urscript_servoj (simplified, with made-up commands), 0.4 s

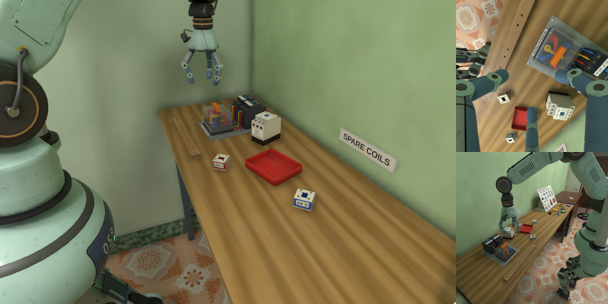R joints -52 35 80 -4 61 45, 338 457 212, -4 2 -100, 99 15 -4, 72, tips 0 -45 146, 38 22 146, -38 22 146. Torso joints 289. Base. Camera 269 -449 462, 12 85 -51, 98 -17 -5
servoj([-0.9116, 0.6087, 1.4041, -0.0614, 1.0686, 0.7894])
rq_move(125)
set_thumb([0.000, -0.045, 0.146])
set_index([0.038, 0.022, 0.146])
set_middle([-0.038, 0.022, 0.146])
set_torso([0.289])
set_base([0.000, 0.000, 0.0000])

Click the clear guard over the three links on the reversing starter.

halt
